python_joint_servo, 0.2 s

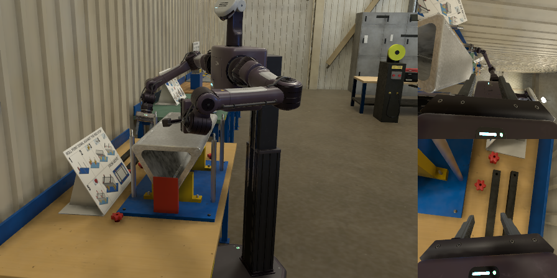R joints 79 89 -109 86 -48 21 8, 403 -495 143, 21 32 -92, 97 -17 17, 60. L joints -47 79 46 97 -78 83 101, 357 330 441, 4 -100 2, 0 2 100, 52. Torso joints 794. Base. Camera 651 1686 715, -27 -93 -27, -96 28 2
right.servo_j([1.386, 1.550, -1.898, 1.498, -0.841, 0.370, 0.147])
right.gripper.move(0.060)
left.servo_j([-0.825, 1.384, 0.799, 1.693, -1.355, 1.455, 1.763])
left.gripper.move(0.052)
torso.move(0.794)
base.move(0.000, 0.000, 0.000)

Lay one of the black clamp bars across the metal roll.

right.servo_j([1.388, 1.565, -1.896, 1.515, -0.843, 0.363, 0.146])
left.servo_j([-0.842, 1.383, 0.818, 1.693, -1.384, 1.458, 1.732])
base.move(0.003, -0.006, 0.016)
